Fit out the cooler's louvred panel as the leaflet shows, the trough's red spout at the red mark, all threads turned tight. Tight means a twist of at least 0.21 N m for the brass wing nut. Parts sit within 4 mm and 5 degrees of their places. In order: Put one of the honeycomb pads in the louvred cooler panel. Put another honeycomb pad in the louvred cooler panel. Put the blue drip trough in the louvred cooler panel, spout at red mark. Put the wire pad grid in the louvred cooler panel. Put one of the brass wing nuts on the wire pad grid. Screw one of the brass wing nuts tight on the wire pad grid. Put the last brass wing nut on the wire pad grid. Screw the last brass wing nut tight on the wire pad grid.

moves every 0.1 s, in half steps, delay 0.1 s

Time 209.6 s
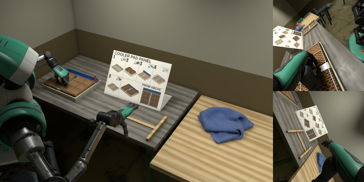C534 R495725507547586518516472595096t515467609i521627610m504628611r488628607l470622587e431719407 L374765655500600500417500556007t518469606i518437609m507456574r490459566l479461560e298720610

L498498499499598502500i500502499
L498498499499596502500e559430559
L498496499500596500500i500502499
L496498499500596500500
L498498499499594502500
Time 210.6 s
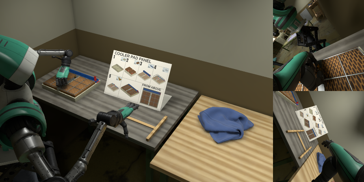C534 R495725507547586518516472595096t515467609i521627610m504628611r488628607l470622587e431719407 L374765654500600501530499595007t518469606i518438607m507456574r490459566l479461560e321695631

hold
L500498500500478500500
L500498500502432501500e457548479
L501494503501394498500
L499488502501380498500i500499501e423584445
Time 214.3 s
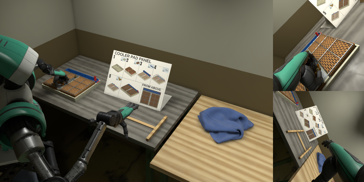C534 R495725507547586518516472594096t515467609i521627610m504628611r488628607l470622587e431719407 L373765655499600500418499442006t518468607i518438609m507456575r490459566l479461560e288726591

L502500501500596500500
L502498501500594500500t499499499
L500498500500594500500t499498499
L500498500500592500500i500502499
L500498500500588500500
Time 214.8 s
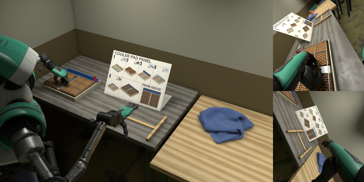C534 R495725507547586518516472594096t515467609i521627610m504628611r488628607l470622587e431719407 L374765655500600501403500525006t518468607i518438608m507456575r490459566l479461560e294721605

L500498500499580502500
L500498500499572502500t498498499e541454554
L498498499499560502500
L498498499499550502500t496497498i501504498
L498498499499538502500t496499499i501504498
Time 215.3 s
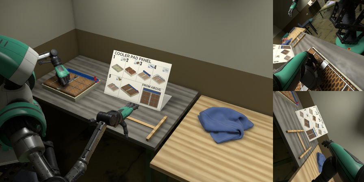C534 R495725507547586518516472595096t515467609i521627610m504628611r488628607l470622587e431719407 L374765655501600500441500581006t520468607i517437609m507456575r490459566l479461560e305712619

L498498499499526502500t497497498i501505497m500500499r500500499l500500499
L498498499499514502500t497495497i501507496m500500497r500500497l501500497
Lt497493497i501508496
Lt497493497i502508496m500500497r500500497l501499497
Li502509496m500500497r500500497l501500497
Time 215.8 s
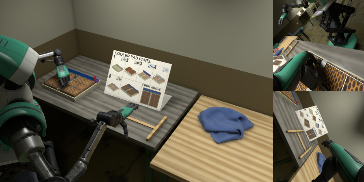C534 R495725507547586518516472595096t515467609i521627610m504628611r488628607l470622587e431719407 L374765655500600500458500591006t522467606i518437609m507456572r490459563l479461557e309709623

Lm500500497
Li501508496m500500497r500500497l500500498
hold
L501496498t496495497i501506497m500500497r500499497l500500498
Lm500500497l500499498
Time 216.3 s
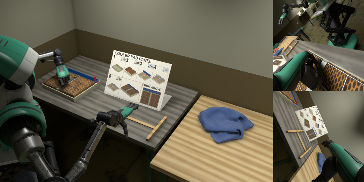C534 R495725507547586518516472595096t515467609i521627610m504628611r488628607l470622587e431719407 L374765655500600500458500591005t522467607i518438608m507456568r490460559l479461554e309709623

Lt496496498i501505498m500500497
Lt496496498m500499498r499499499
Li501504498l500499500
Lt496497498m500500501r499499500
L500498500502492501500r500500501l500500501e491498495
L500498500502470501500i501504498m500500502r500500502l500500502e479512483
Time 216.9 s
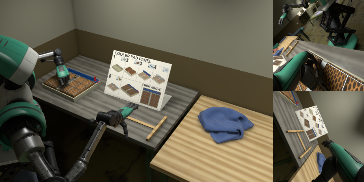C534 R495725507547586518516472595096t515467609i521627610m504628611r488628607l470622587e431719407 L374765655500600500458500591006t522468607i518438609m507456564r490458557l478459552e309709623

L501496498500450500500m500500502
L500494500500438500500m500500502r500500502l501500502
L502488501501432498500t498497499l501501501
L501480498501430498500t499498499i500500499m500500501r500501501e459526452
L501468498500432500500t499499500i500499500m500500502r500501501l500501501e462516455
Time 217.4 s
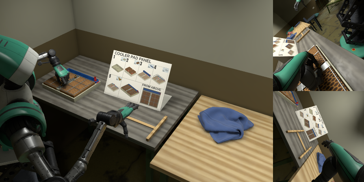C534 R495725507547586518516472595096t515467609i521627610m504628611r488628607l470622587e431719407 L374764655500600500422500563003t519467606i519441607m507456567r490458560l479459555e301716614

L500454500500436500500t499501501i499498501m499500506r500503504l501502503e466512459
L500446500500444500500e474508467
L498442499500454500500m500501504r500501503e480502475
L498454499500470500500t500501500m500500502l500500501
L500476500500486500500r500499501l500500501
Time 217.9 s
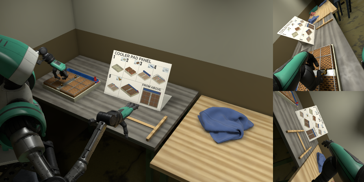C534 R495725507547586518516472594096t515467609i521627610m504628611r488628607l470622587e431718407 L374752655500600500401500513004t517466607i518439608m506457573r490461564l479462558e292719605

Lr500499501
Lr500499501l500499501
Lr500499501
Ll500499501
hold
L500502500
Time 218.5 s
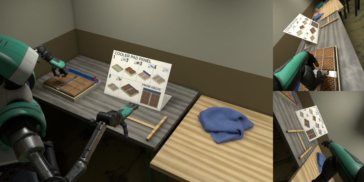C534 R495725507547586518516472595096t515467609i521627610m504628611r488628607l470622587e431719407 L374749655500600500400500507005t517467607i518439608m506457574r490460566l479461559e292719604

hold
hold
hold
L512478490503504497500t500505501i499495500
L529458479509508493500t500510500i499490499
L550442464521514484500t499515501i498485499
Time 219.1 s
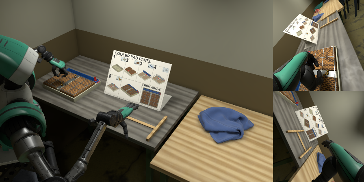C534 R495725507547586518516472595096t515467609i521627610m504628611r488628607l470622587e431719407 L374747655501600501400501508006t517468607i518438608m506457574r490460566l479461560e292719604

L567434449530518477500t498513504i498483506
L576436437537522476500t497515512i498483515e502512494
L579444434539526476500t498516515i499483516e506506502
L582450433533530481500t500520512i500484510e514498518
L583450434524534483500t502519505i501488503e528486539
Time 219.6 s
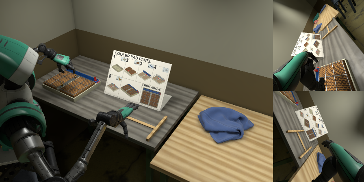C534 R495725507547586518516472595096t515467609i521627610m504628611r488628607l470622587e431719407 L393731642521594527405513527043t515491619i515411622m506456574r490460566l479461560e293721604

L583448434511536487500t502513501i501492500e540472556
L583448435501538492500t499507499i500493498e549456568
L579450438497540490500t499504499i500496499
L572452440496538488500
L554460450498528489500
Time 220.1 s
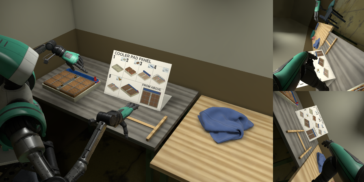C534 R495725507547586518516472595096t515467609i521627610m504628611r488628607l470622587e431719407 L416718624540588526421519559070t515511623i515397624m506456574r490460566l479461560e304712619

L536470462500518489500
L519484479500510494500
hold
hold
hold
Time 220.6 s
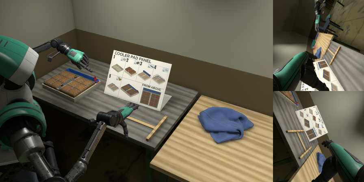C534 R495725507547586518516472595096t515467609i521627610m504628611r488628607l470622587e431719407 L425711615549585519433523570072t515513623i515395624m506456574r490460566l479461560e310706624

hold
hold
hold
hold
hold
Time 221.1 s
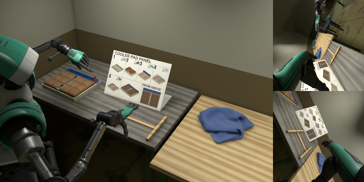C534 R495725507547586518516472595096t515467609i521627610m504628611r488628607l470622587e431719407 L425711616549585519433524570072t515513623i515395624m506456574r490460566l479461560e310706624

hold
hold
hold
hold
hold
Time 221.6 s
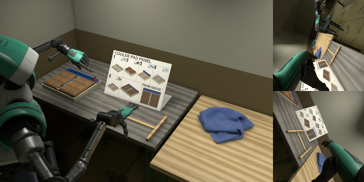C534 R495725507547586518516472595096t515467609i521627610m504628611r488628607l470622587e431719407 L425711616549585519433524570072t515513623i515395624m506456574r490460566l479461560e310706624

done
